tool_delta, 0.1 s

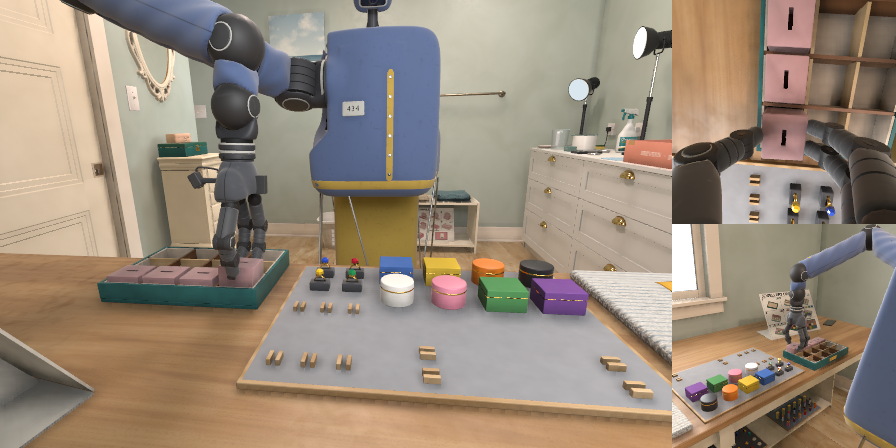R -176 225 615, -5 100 -4, 13 4 99, 51, tips 0 -37 176, 15 36 178, -15 36 178. Base. Camera 1059, -1 26 97, 100 2 0

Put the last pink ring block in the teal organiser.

R502497511496495500485t500522494i500484496m500483496 B500500500
